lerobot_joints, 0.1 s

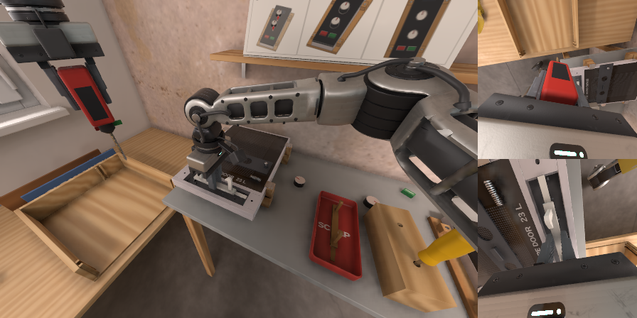R joints 100 2 -101 82 -78 81 16, 420 65 97, 0 0 -100, -89 45 0, 15. L joints 138 47 -119 83 -61 102 -109, 451 302 310, 0 0 -100, 65 -76 0, 42. Torso joints 394. Base. Head 0 40. Camera 125 0 427, 76 0 -64, 0 -100 0
{"right_j1.pos": 100.2, "right_j2.pos": 1.7, "right_j3.pos": -100.9, "right_j4.pos": 82.2, "right_j5.pos": -78.4, "right_j6.pos": 80.8, "right_j7.pos": 15.6, "right_grip.pos": 14, "left_j1.pos": 137.7, "left_j2.pos": 47.4, "left_j3.pos": -119.2, "left_j4.pos": 83.1, "left_j5.pos": -60.6, "left_j6.pos": 101.9, "left_j7.pos": -108.8, "left_grip.pos": 38, "t1.pos": 394.0, "forward.pos": 0.0, "left.pos": 0.0, "turn_left.pos": 0.0, "pan.pos": 0.0, "tilt.pos": 40.1}

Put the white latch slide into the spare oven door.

{"right_j1.pos": 99.8, "right_j2.pos": 1.6, "right_j3.pos": -101.3, "right_j4.pos": 82.4, "right_j5.pos": -79.0, "right_j6.pos": 80.3, "right_j7.pos": 15.9, "right_grip.pos": 0, "left_j1.pos": 137.8, "left_j2.pos": 47.4, "left_j3.pos": -119.1, "left_j4.pos": 83.1, "left_j5.pos": -60.6, "left_j6.pos": 102.0, "left_j7.pos": -108.8, "left_grip.pos": 29, "t1.pos": 394.1, "forward.pos": 0.0, "left.pos": 0.0, "turn_left.pos": 0.0, "pan.pos": 0.0, "tilt.pos": 40.1}
